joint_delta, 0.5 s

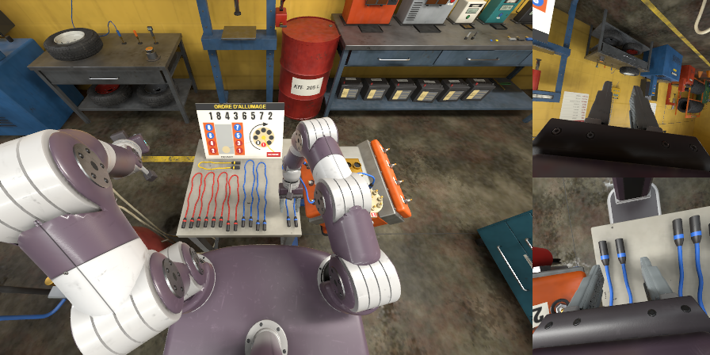R joints -12 67 7 90 7 42 5, 372 -100 931, -44 -1 -90, -3 100 0, 56. L joints 31 -19 50 110 1 -21 0, 447 427 1276, 74 46 -49, -53 85 0, 29. Torso joints 882. Base. Head 0 57. Camera 12 1 1745, 54 0 -84, 0 -100 0

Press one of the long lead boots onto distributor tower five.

R498520511494504476497469 B500500500
